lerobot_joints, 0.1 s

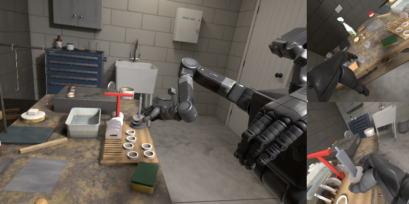R joints 121 42 -126 127 -144 105 18, 545 -275 58, 87 -2 -49, -2 -100 1, 48, tips 15 4 125, 15 90 126, 7 44 69, -10 41 61, -22 40 54. L joints -28 110 85 123 100 -95 53, 381 281 238, 0 0 -100, -100 0 0, 96, tips 15 12 123, 21 -106 124, 4 -106 125, -13 -107 122, -28 -104 102. Torso joints 178. Base. Camera 657 542 411, -19 -93 -32, -98 16 12
{"right_j1.pos": 121.5, "right_j2.pos": 42.0, "right_j3.pos": -125.9, "right_j4.pos": 126.7, "right_j5.pos": -143.8, "right_j6.pos": 105.3, "right_j7.pos": 18.1, "right_grip.pos": 51, "right_thumb_x.pos": 15.3, "right_thumb_y.pos": 3.7, "right_thumb_z.pos": 124.5, "right_index_x.pos": 15.2, "right_index_y.pos": 90.0, "right_index_z.pos": 125.6, "right_middle_x.pos": 6.6, "right_middle_y.pos": 44.3, "right_middle_z.pos": 69.3, "right_ring_x.pos": -10.1, "right_ring_y.pos": 41.3, "right_ring_z.pos": 60.7, "right_little_x.pos": -21.9, "right_little_y.pos": 40.0, "right_little_z.pos": 54.2, "left_j1.pos": -27.8, "left_j2.pos": 109.6, "left_j3.pos": 85.4, "left_j4.pos": 123.3, "left_j5.pos": 99.9, "left_j6.pos": -95.4, "left_j7.pos": 53.1, "left_grip.pos": 100, "left_thumb_x.pos": 15.0, "left_thumb_y.pos": 12.0, "left_thumb_z.pos": 123.1, "left_index_x.pos": 21.1, "left_index_y.pos": -105.6, "left_index_z.pos": 124.2, "left_middle_x.pos": 4.0, "left_middle_y.pos": -106.2, "left_middle_z.pos": 125.3, "left_ring_x.pos": -12.6, "left_ring_y.pos": -106.9, "left_ring_z.pos": 121.5, "left_little_x.pos": -28.1, "left_little_y.pos": -104.4, "left_little_z.pos": 102.2, "t1.pos": 178.4, "forward.pos": 0.0, "left.pos": 0.0, "turn_left.pos": 0.0}

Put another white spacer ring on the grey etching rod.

{"right_j1.pos": 121.5, "right_j2.pos": 42.0, "right_j3.pos": -125.9, "right_j4.pos": 126.9, "right_j5.pos": -143.8, "right_j6.pos": 105.5, "right_j7.pos": 18.2, "right_grip.pos": 51, "right_thumb_x.pos": 14.7, "right_thumb_y.pos": 3.4, "right_thumb_z.pos": 124.5, "right_index_x.pos": 15.2, "right_index_y.pos": 90.3, "right_index_z.pos": 125.6, "right_middle_x.pos": 6.6, "right_middle_y.pos": 44.0, "right_middle_z.pos": 73.6, "right_ring_x.pos": -10.1, "right_ring_y.pos": 40.3, "right_ring_z.pos": 65.7, "right_little_x.pos": -20.8, "right_little_y.pos": 39.6, "right_little_z.pos": 58.2, "left_j1.pos": -27.8, "left_j2.pos": 109.6, "left_j3.pos": 85.4, "left_j4.pos": 123.3, "left_j5.pos": 99.9, "left_j6.pos": -95.4, "left_j7.pos": 53.1, "left_grip.pos": 100, "left_thumb_x.pos": 15.0, "left_thumb_y.pos": 12.0, "left_thumb_z.pos": 123.1, "left_index_x.pos": 21.1, "left_index_y.pos": -105.6, "left_index_z.pos": 124.2, "left_middle_x.pos": 4.0, "left_middle_y.pos": -106.2, "left_middle_z.pos": 125.3, "left_ring_x.pos": -12.6, "left_ring_y.pos": -106.9, "left_ring_z.pos": 121.5, "left_little_x.pos": -28.1, "left_little_y.pos": -104.4, "left_little_z.pos": 102.2, "t1.pos": 178.4, "forward.pos": 0.0, "left.pos": -0.1, "turn_left.pos": 0.0}
